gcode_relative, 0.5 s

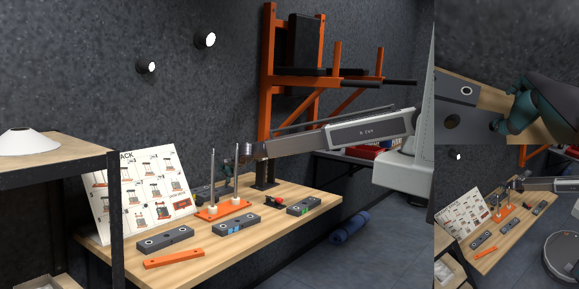R 794 322 56, 27 3 -96, 94 -22 26, 35, tips 15 10 122, 15 84 123, 6 36 87, -9 31 78, -18 32 70. Base. Camera -484 1373 586, 77 -61 -21, -62 -79 2

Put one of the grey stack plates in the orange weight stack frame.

G91 G1 X0.5 Y0.3 Z-13.9
